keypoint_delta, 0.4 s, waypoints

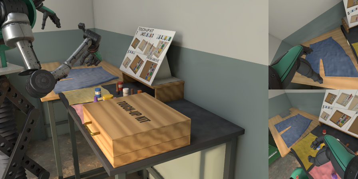R -266 288 1337, -64 72 28, 56 18 81, 29, tips 15 25 124, 23 69 125, 6 69 126, -10 40 66, -22 39 60. L -538 126 1724, 0 100 0, -67 0 -74, 96, tips 15 12 123, 21 -106 124, 4 -106 125, -13 -107 122, -28 -104 102. Base. Camera 509, -1 31 95, 100 3 0

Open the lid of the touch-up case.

R553516337526498575541460575t500500500i500500500m500500500r500500500l500500500 L500500500500500499500500499 B500500500
